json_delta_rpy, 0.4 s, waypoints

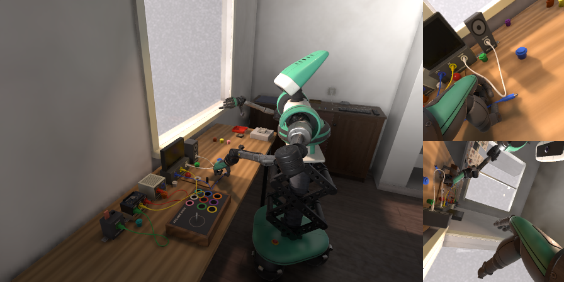R 519 -210 296, 84 52 -14, -45 82 35, 96, tips 15 -12 123, 21 106 124, 4 106 125, -13 107 122, -28 104 102. L 436 219 10, -6 -15 -99, -95 30 1, 7, tips 18 -31 106, 18 -63 108, 6 -43 74, -10 -40 66, -21 -39 60. Base. Camera 243 1346 746, 20 -89 -41, -97 -22 0

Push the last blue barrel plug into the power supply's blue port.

{"right": {"position": {"x": -0.2, "y": -0.1, "z": 0.2}, "thumb": {"thumb_x": -0.1, "thumb_y": 0.1, "thumb_z": 0.0}, "index": {"index_x": 0.0, "index_y": -0.1, "index_z": 0.0}, "middle": {"middle_x": 0.0, "middle_y": -0.1, "middle_z": 0.0}, "ring": {"ring_x": 0.0, "ring_y": -0.1, "ring_z": 0.0}, "little": {"little_x": 0.0, "little_y": -0.1, "little_z": 0.0}}, "left": {"position": {"x": -7.2, "y": -13.7, "z": -13.2}, "rotation": {"roll": 0.0, "pitch": -0.1, "yaw": 0.0}, "thumb": {"thumb_x": 0.0, "thumb_y": 0.2, "thumb_z": 0.1}, "index": {"index_x": 0.0, "index_y": -0.1, "index_z": 0.1}, "middle": {"middle_x": 0.0, "middle_y": 0.0, "middle_z": 0.1}, "ring": {"ring_x": 0.0, "ring_y": 0.0, "ring_z": 0.1}, "little": {"little_x": 0.8, "little_y": -0.2, "little_z": -0.7}}, "base": {"forward": 0.1, "left": 0.0, "turn_left": 0.0}}
